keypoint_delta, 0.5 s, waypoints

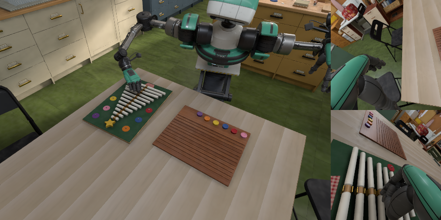R -145 718 878, 9 99 -14, 59 -17 -79, 0, tips 21 44 80, 17 47 124, 6 44 74, -10 40 66, -23 39 60. L 602 441 626, 0 100 0, 8 0 100, 96, tips 15 12 123, 21 -106 124, 4 -106 125, -13 -107 122, -28 -104 102. Base. Camera 760, 1 70 71, 100 -2 0

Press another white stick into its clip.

R500514500500499500500499500t500500500i499503501m500500500r500500500l500500500 L500501499499500501499500501 B500500500
